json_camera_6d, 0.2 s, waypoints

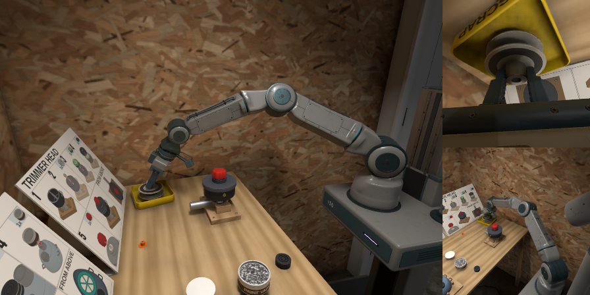R -253 126 935, -49 81 33, -5 34 -94, 28. Base. Camera 1341, 0 -94 -34
{"arm": {"position": [-0.253, 0.126, 0.935], "rotation": [0.868, 0.479, 0.127, -0.054, 0.345, -0.937], "gripper": 0.028}, "base": [0.000, 0.000, 0.000]}

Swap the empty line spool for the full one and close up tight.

{"arm": {"position": [-0.253, 0.137, 0.939], "rotation": [0.868, 0.481, 0.127, -0.054, 0.345, -0.937], "gripper": 0.000}, "base": [0.000, 0.000, 0.000]}
